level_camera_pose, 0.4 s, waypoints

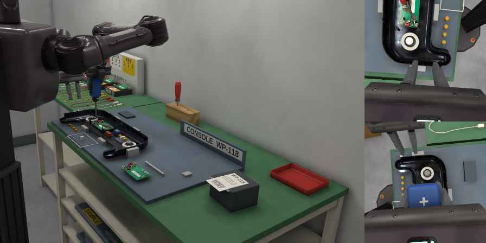R -381 458 1683, -26 90 34, 79 0 61, 42. L -490 534 1750, 21 94 -27, -80 0 -60, 30. Base. Camera 664, 1 34 94, 100 -4 0
R405614671474590534579500561042 L378633688521594473420500440030 B500500500

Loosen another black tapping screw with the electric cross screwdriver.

R403617670474590534579500561032 L378634688
